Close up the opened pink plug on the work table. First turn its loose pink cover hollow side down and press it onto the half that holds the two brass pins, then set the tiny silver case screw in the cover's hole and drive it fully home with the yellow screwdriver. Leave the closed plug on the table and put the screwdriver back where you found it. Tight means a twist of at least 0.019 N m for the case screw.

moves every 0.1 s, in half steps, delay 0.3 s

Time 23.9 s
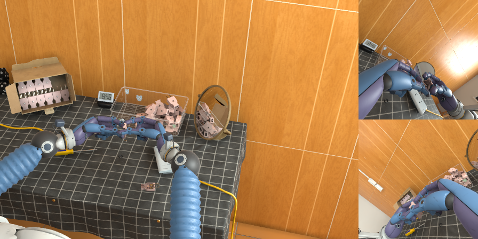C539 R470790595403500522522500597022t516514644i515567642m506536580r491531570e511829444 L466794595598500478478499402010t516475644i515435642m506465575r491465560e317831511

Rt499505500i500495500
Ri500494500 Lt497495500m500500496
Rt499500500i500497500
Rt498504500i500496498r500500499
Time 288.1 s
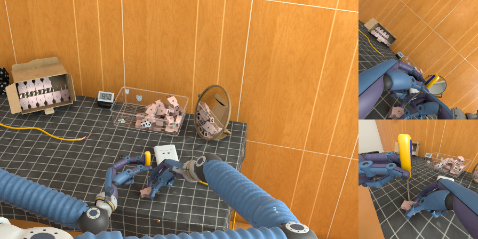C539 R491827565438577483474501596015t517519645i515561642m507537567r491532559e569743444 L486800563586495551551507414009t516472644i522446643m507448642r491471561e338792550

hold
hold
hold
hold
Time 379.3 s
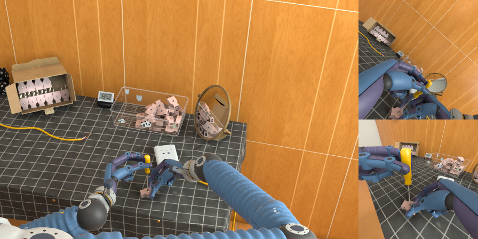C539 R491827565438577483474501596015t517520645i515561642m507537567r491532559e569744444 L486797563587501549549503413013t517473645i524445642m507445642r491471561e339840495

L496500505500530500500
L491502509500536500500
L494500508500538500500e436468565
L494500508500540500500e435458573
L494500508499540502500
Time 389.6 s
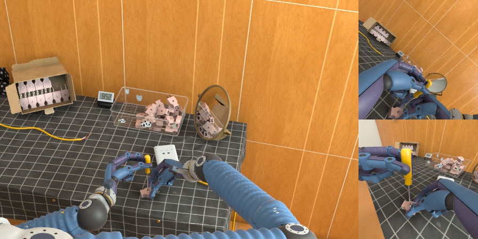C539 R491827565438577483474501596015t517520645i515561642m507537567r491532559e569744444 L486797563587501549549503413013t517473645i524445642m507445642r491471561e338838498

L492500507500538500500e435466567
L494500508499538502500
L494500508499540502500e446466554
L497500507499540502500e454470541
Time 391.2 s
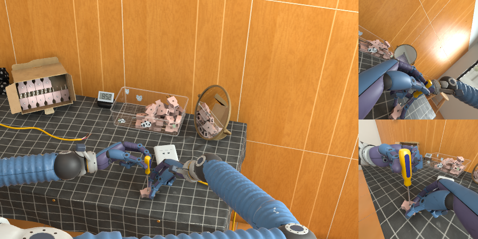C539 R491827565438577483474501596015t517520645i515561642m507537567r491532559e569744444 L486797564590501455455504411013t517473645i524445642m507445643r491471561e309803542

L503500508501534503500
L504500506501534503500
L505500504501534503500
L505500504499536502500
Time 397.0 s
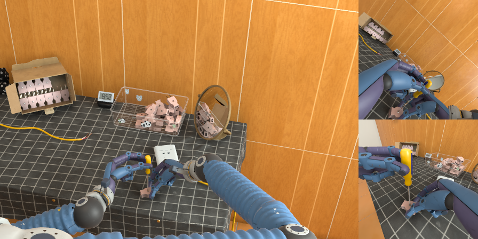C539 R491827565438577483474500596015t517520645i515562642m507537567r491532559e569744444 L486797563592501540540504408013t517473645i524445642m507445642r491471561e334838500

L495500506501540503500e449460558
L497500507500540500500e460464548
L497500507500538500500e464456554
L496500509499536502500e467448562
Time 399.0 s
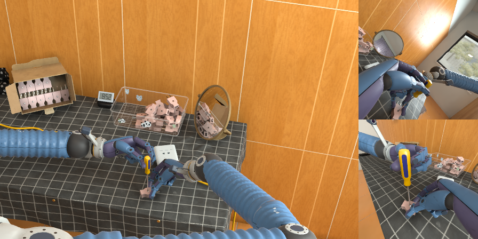C539 R491826565438577483474501596015t517520645i515561642m507537567r491532559e569744444 L486797565565501424424504435013t517473645i524445642m507445643r491471561e318778559

L504498502502524501500
hold
hold
L496500498
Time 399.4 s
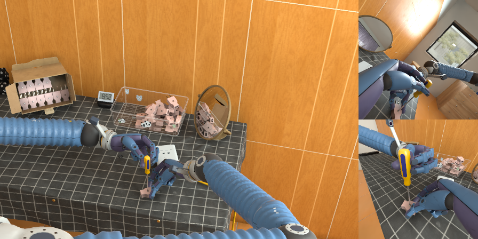C539 R491827565438577483474501596015t517520645i515561642m507537567r491532559e569744444 L487797565544501410410504456013t517473645i524445642m507445643r491471561e331770562

R498498499
hold
hold
L498494499
L498490499
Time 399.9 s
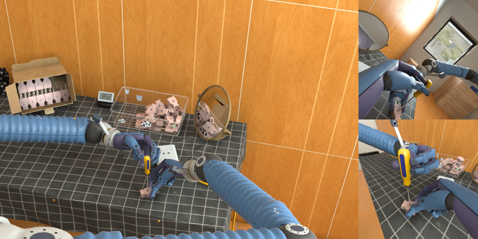C539 R491827565438577483474500596015t517520645i515561642m507537567r491532559e569744444 L487797565540501408408504461013t516473645i524445642m507445643r491471561e333769562

L498486499
L496484498500498500500
L494488495500476500500
L489494490500452500500
L484498488500434500500
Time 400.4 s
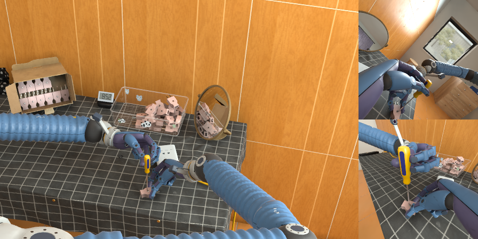C539 R491827565438577483474501596015t517520645i515561642m507537567r491532559e569744444 L487796565540502408408503460013t516473645i524445642m507445643r491471561e333768563

L483498485500428500500
L485498484498430499500
L491500482498438499500
L492500483500440500500e494652391
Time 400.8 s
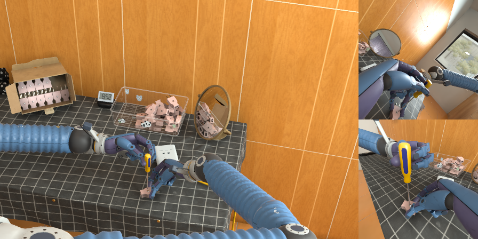C539 R491826565438577483474501596015t517520645i515561642m507537567r491532559e570744444 L486795565569502428428503431013t516473645i524445642m507445643r491471561e318775560

L495498482501436498500e519648379
R499498497 L495498482500430496500e546648365
L499496479500424496500e578646344
L501498478499418497500e611638325
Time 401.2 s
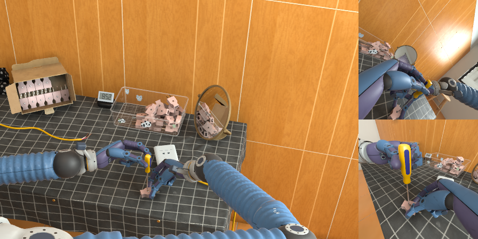C539 R491827565438577483474500596015t517520645i515561642m507537567r491532559e570744444 L486796564594503465465503406013t516473645i524445642m507445643r491471561e308802543

L503496479499418497500e632612328
R496498498 L502498481499426497500e626570369
L502498486499444497500e597534420
L503496493501470498500
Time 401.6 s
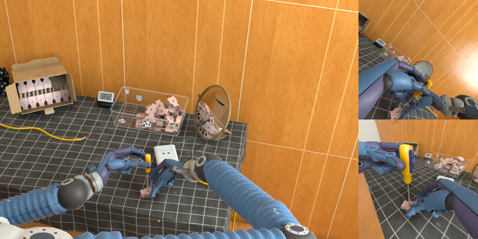C539 R491826565438577483474500596015t517520645i515561642m507537567r491532559e569744444 L486796563598502518518504402013t516473645i524445642m507445643r491471561e321830514

L502500496501490498500
R496498500 L498502499
L498500499
hold
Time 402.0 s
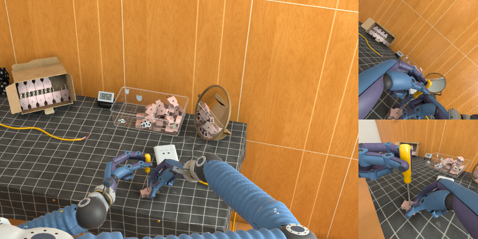C539 R491827565438577483474500596015t517520645i515561642m507537567r491532559e569744444 L486796563588501548548504412013t516473645i524445642m507445643r491471561e339839495

R498498499
L499496497
hold
hold
hold
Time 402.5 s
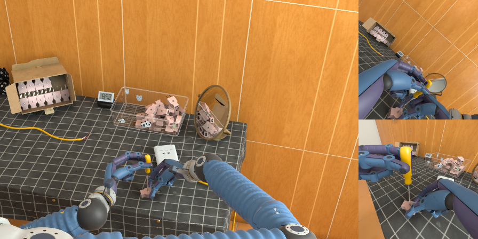C539 R491827565438577483474500596015t517520645i515561642m507537567r491532559e569744444 L486797563587501549549503413013t516473645i524445642m507445643r491471561e339840494

L498498499
hold
L498500499
hold
L498500499
L498500499
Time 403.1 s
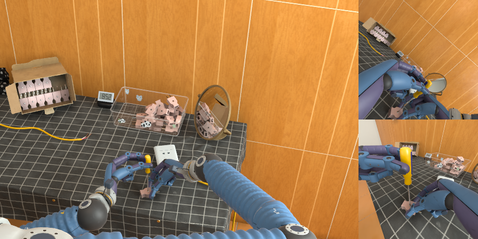C539 R491827565438577483474501596015t517520645i515561642m507537567r491532559e569744444 L486797563587501549549503413013t516473645i524445642m507445643r491471561e340840494

hold
hold
hold
hold
hold
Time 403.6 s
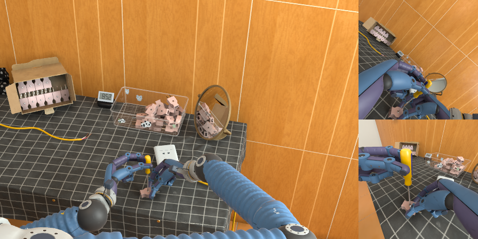C539 R491827565438577483474501596015t517520645i515561642m507537567r491532559e569744444 L486797563587501549549503413013t516473645i524445642m507445643r491471561e339840494

L496500503500514500500
L495500506500530500500e447484546
L491500509500536500500e433474563
L492500507500538500500e435468569
L495500506500540500500e436462570
L494500508499540502500
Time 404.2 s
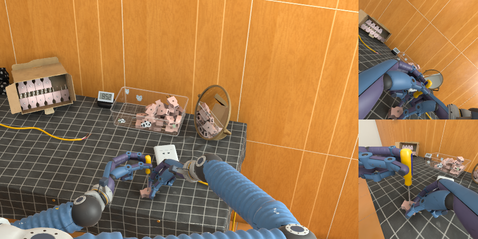C539 R491827565438577483474500596015t517520645i515561642m507537567r491532559e569744444 L486797563593501537537503407013t517473645i524445642m507445642r491471561e334839498

L495500511499540502500e449458562
L496500509499540502500e457462553
L497500507500538500500e460452561
L496500509500536500500e462438573
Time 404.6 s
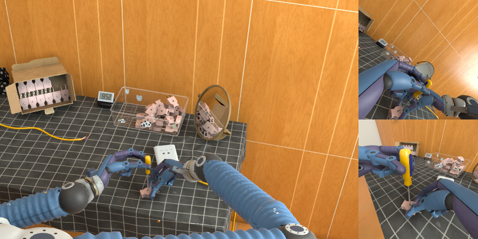C539 R491827565438577483474501596015t517520645i515561642m507537567r491532559e569744444 L486797563599501510510503401013t517473645i524445642m507445643r491471561e321831512

L498500510499536502500
L498500508499536502500
L498500508500534500500
L498500508500534500500
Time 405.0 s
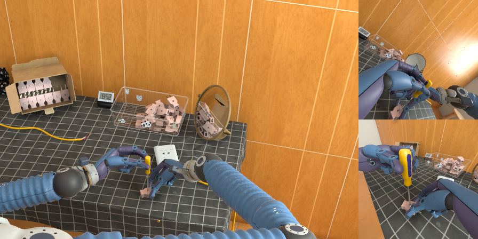C539 R491827565438577483474501596015t517520645i515561642m507537567r491532559e569744444 L486797563599501484484503401013t517473645i524445642m507445643r491471561e313822524

L498500508501534503500
L500500509501534503500
L500500509499534502500
L500500509499534502500
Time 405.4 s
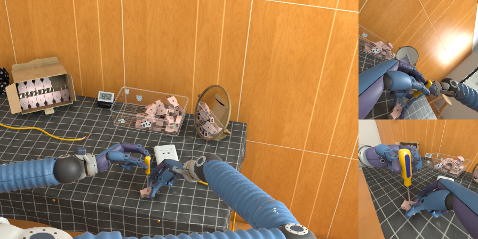C539 R491827565438577483474501596015t517520645i515561642m507537567r491532559e569744444 L486797564592500461461504408013t517473645i524445642m507445643r491471561e309808538

L500500509501534503500
L503500508501534503500
L503500508500536500500e544430543
L504500506500536500500
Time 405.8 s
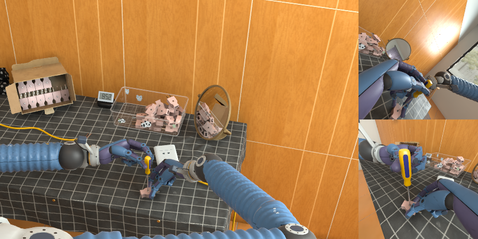C539 R491827565438577483474501596015t517520645i515561642m507537567r491532559e569744444 L486797564580501440440504420013t517473645i524445642m507445643r491471561e310792550

L504500506501536503500
R498496499 L504498506501536503500
L505498504501538503500
L505500504502538501500
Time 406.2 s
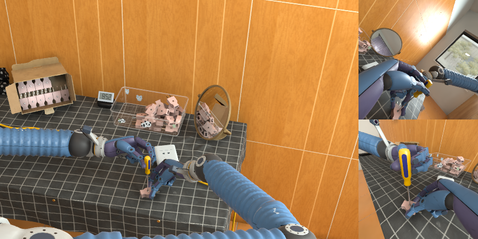C539 R491827565438577483474501596015t517520645i515561642m507537567r491532559e569744444 L486797565563501422422504437013t517473645i524445642m507445643r491471561e318778559

L501498503502524501500
hold
L496500498499502502500
hold
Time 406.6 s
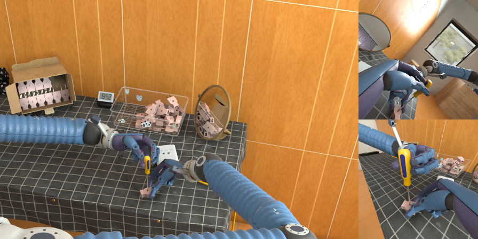C539 R491827565438577483474501596015t517520645i515561642m507537567r491532559e570744444 L487797565541501409409504459013t517473645i524445642m507445643r491471561e331768563

hold
hold
L498494499
L498490499
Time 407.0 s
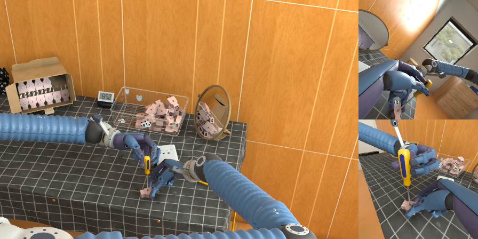C539 R491827565438577483474501596015t517520645i515561642m507537567r491532559e570744444 L487797565539501408408503461013t516473645i524445642m507445643r491471561e334767563

L496486498
L496486498500496500500
L493490497500476500500
L488494492501454498500
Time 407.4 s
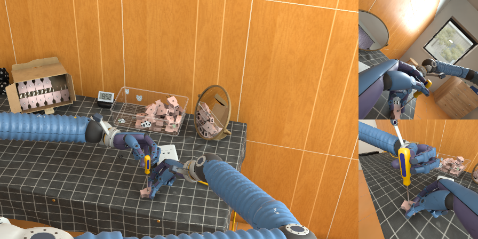C539 R491827565438577483474501596015t517520645i515561642m507537567r491532559e570744444 L487797565539501408408503461013t516473645i524445642m507445643r491471561e334767563

L484498488501436498500
L484496486501426498500
L485498484498430499500
L490498484498438499500
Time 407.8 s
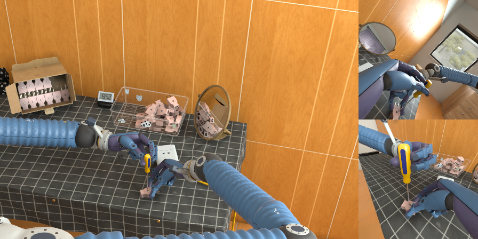C539 R491826565438577483474501596015t517520645i515561642m507537567r491532559e570744444 L487795565559502419419503441013t516473645i524445642m507445643r491471561e324770562

L492498485500442500500e494646391
R499498497 L494500484500438500500e517642384
L495496482499432497500e537630383
L499498479500424496500e568630369
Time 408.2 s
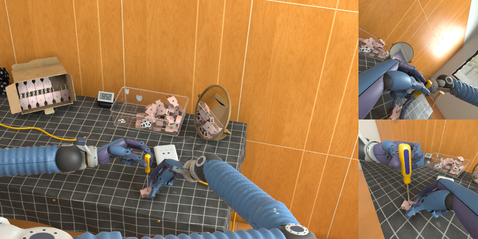C539 R491826565438577483474500596015t517520645i515561642m507537567r491532559e570744443 L486796564589502455455503411013t516473645i524445642m507445643r491471561e309795548

L501494478502416496500e605628346
L504496478499416497500e628612341
R497498501 L503496479499426497500e630580360
L504496486499444497500e604546401
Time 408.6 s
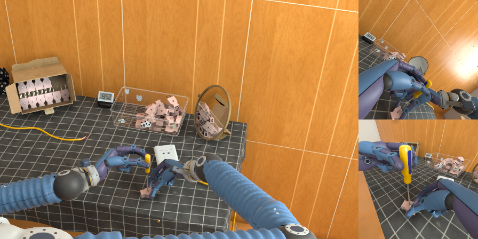C539 R491826565438577483474500596015t517520645i515561642m507537567r491532559e570744443 L486796563600502503503504400013t516473645i524445642m507445643r491471561e314821525

R496498500 L503498493501470498500
L501500498
L497502501
L498500499
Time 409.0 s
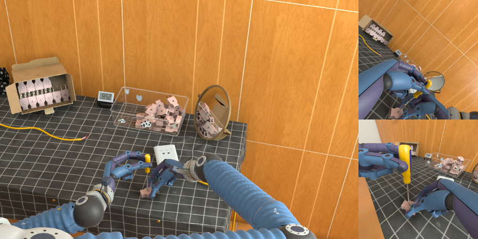C539 R491827565438577483474500596015t517520645i515561642m507537567r491532559e569744444 L486796562588502547547503412013t516473645i524445642m507445643r491471561e336838498

L499498497501498498500
hold
hold
hold
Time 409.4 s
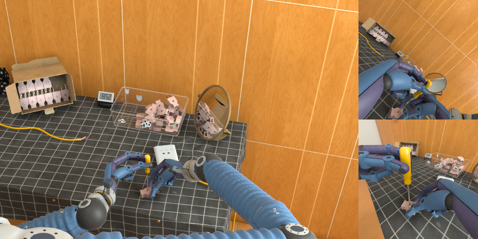C539 R491827565438577483474501596015t517520645i515561642m507537567r491532559e569744444 L486797563588501548548504413013t516473645i524445642m507445643r491471561e339839496

hold
hold
L500498500
hold
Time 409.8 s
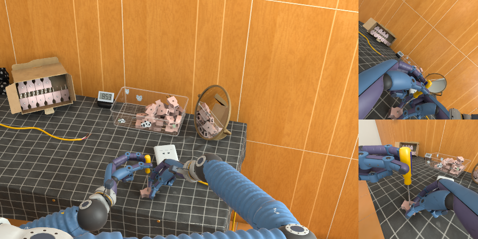C539 R491827565438577483474501596015t517520645i515561642m507537567r491532559e569744444 L486797562587501549549504413013t516473645i524445642m507445643r491471561e339839495

L498498499
L496500498
hold
L498500499
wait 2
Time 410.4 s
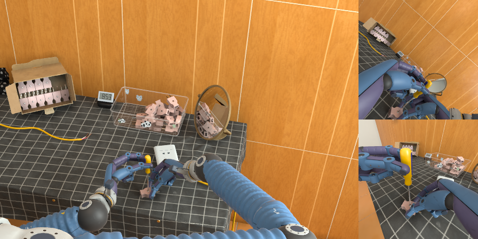C539 R491827565438577483474501596015t517520645i515561642m507537567r491532559e569744444 L486797563587501549549504413013t516473645i524445642m507445643r491471561e339839495

L498500499
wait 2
L498496499
L498492499
hold
L498492499
hold
L499496497
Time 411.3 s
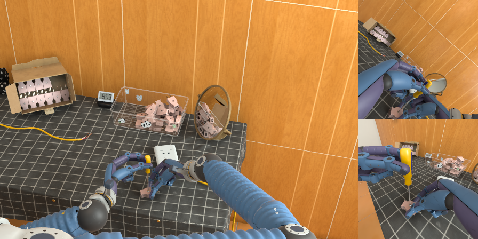C539 R491827565438577483474501596015t517520645i515561642m507537567r491532559e569744444 L486797563587501549549504413013t516473645i524445642m507445642r491471561e339839495

hold
hold
hold
hold
hold
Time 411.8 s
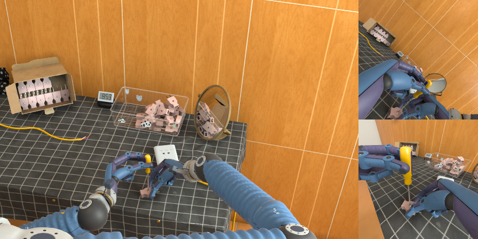C539 R491827565438577483474501596015t517520645i515561642m507537567r491532559e569744444 L486797563587501549549504413013t516473645i524445642m507445642r491471561e339839495

L497496501
L495494502
L496496500
L498498499
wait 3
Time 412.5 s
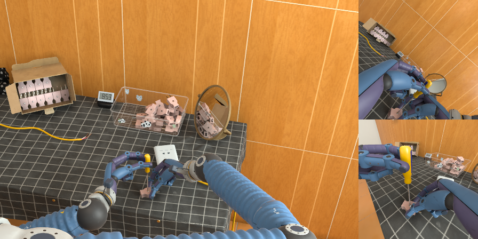C539 R491827565438577483474501596015t517520645i515561642m507537567r491532559e569744444 L486796563587501549549504413013t516473645i524445642m507445642r491471561e339839495

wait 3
L498498499
hold
L496500498
L496500498
L498500499e498498508
L498500499e500496509
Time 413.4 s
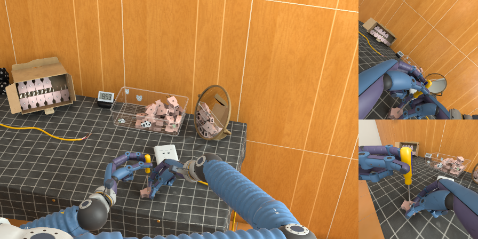C539 R491827565438577483474501596015t517520645i515561642m507537567r491532559e569744444 L486797563587501549549504413013t516473645i524445642m507445642r491471561e339839495

Le501498503
hold
hold
hold
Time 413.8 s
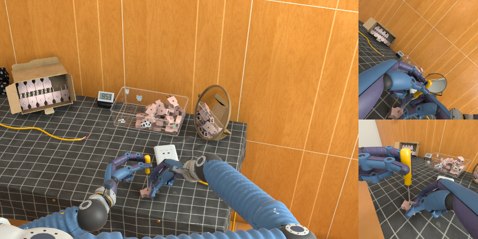C539 R491827565438577483474501596015t517520645i515561642m507537567r491532559e569744444 L486797563587500549549504413013t517473645i524445642m507445642r491471561e339839496

L496500503500516500500
L495500506500530500500
L493500510499536502500e437474559
L494500508499538502500e437466568
L494500508500540500500e436460571
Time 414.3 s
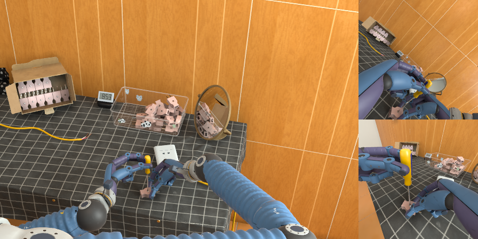C539 R491827565438577483474500596015t517520645i515561642m507537567r491532559e569744444 L486797563589500545545504411013t517473645i524445642m507445643r491471561e337839497

L494500508500540500500e441458569
L496500509499540502500e450460559
L497500507499540502500e459462549
R499496497 L497500507500538500500e462454557
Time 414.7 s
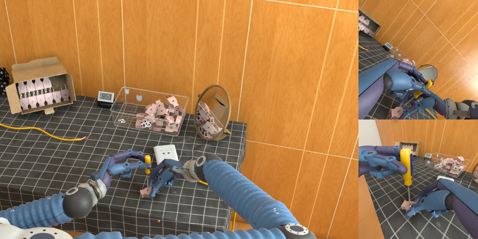C539 R491827565438577483474501596015t517520645i515561642m507537567r491532559e569744444 L486797563598501521521504402013t517473645i524445642m507445642r491471561e324833510

L497500507500536500500e463442569
L498500508499536502500e470438568
L498500508499536502500e478438565
L498500508500534500500e483430569
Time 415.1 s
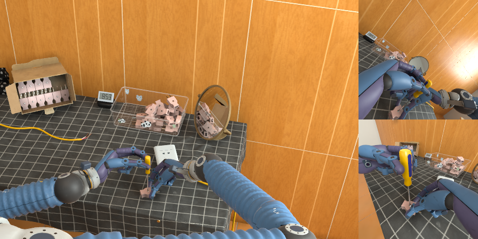C539 R491826565438577483474501596015t517520645i515561642m507537567r491532559e569744444 L486797563600501493493504400013t517473645i524445642m507445643r491471561e315824521

R498498499 L499500506500534500500e488420574
L498500508501534503500
L500500509499534502500
L500500509499536502500
